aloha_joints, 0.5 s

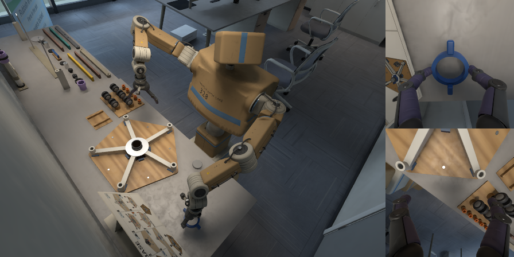R joints 134 57 -128 130 -76 16 -152, 299 -362 188, 0 -1 -100, 64 -77 1, 126, tips 0 -85 140, 0 85 140. L joints 91 16 -122 44 -66 22 123, 516 307 49, 1 1 -100, -100 0 -1, 69, tips 0 44 146, 0 -42 147. Torso joints 501. Base. Camera 789 464 1067, -49 -41 -76, -72 69 9
[1.596, 0.276, -2.125, 0.772, -1.158, 0.377, 2.148, 0.55, 0.000, 0.044, 0.146, 0.000, -0.042, 0.147, 2.332, 1.000, -2.230, 2.277, -1.327, 0.273, -2.652, 1.00, 0.000, -0.085, 0.140, 0.000, 0.085, 0.140, 0.501, 0.000, 0.000, 0.000]

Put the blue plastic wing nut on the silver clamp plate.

[1.830, 0.282, -2.152, 0.867, -1.310, 0.499, 2.095, 0.43, 0.000, 0.031, 0.145, 0.000, -0.022, 0.144, 2.328, 0.999, -2.232, 2.276, -1.324, 0.268, -2.652, 1.00, 0.000, -0.086, 0.140, 0.000, 0.085, 0.140, 0.503, 0.000, 0.000, 0.000]
